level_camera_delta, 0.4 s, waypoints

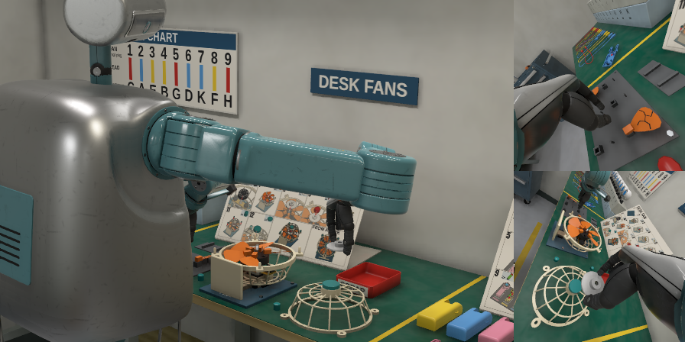R 177 510 1495, 0 100 0, -32 0 95, 32, tips 15 13 125, 15 75 125, 6 45 63. L -182 616 1799, 1 100 5, 77 3 -64, 6, tips 16 -32 124, 16 -62 125, 7 -44 74. Base. Camera 1478, 0 23 97, 100 -1 0

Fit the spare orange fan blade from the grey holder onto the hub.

R500500500500500500485t502512499i501490499m500500500 L379505531494505502501t500500500i500500500m500500500 B500500500
